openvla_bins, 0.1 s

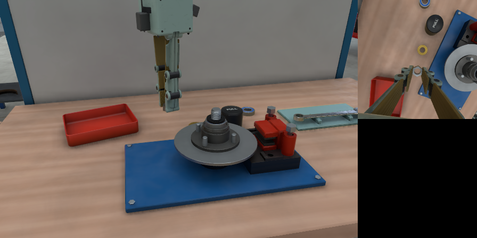R -25 -49 726, 3 90 43, 42 38 -83, 28. Camera 372, -3 -90 -44

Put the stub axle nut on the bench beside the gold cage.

128 138 134 129 132 130 0
